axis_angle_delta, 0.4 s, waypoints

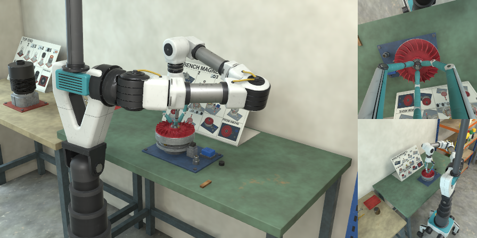R 344 -170 134, 0 0 -100, 76 65 0, 24, tips 0 -18 199, 16 9 199, -16 9 199. Base. Camera -994 -1008 791, 79 48 -38, 53 -85 1

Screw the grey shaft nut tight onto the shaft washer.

position: 0.0 0.0 0.0; rotation: 0.03 -0.03 -1.00 10.5; gripper: 1.5; thumb: 0.0 0.4 0.0; index: -0.4 -0.2 0.0; middle: 0.4 -0.2 0.0
base: 0.0 0.0 0.0
